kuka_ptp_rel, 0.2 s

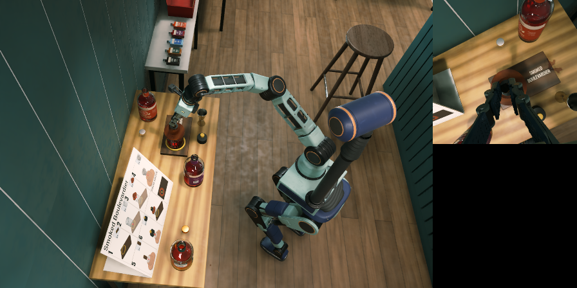R joints 2 57 92 62 106 -90 38, 587 359 1056, 33 16 -93, 43 -90 0, 17. Torso joints 225. Base. Camera -99 1011 2330, 31 -45 -84, -75 -65 7

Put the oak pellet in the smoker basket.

PTP_REL {A1 0.54, A2 0.38, A3 -0.16, A4 1.24, A5 -0.12, A6 0.76, A7 0.60}
GRIP(0.0)
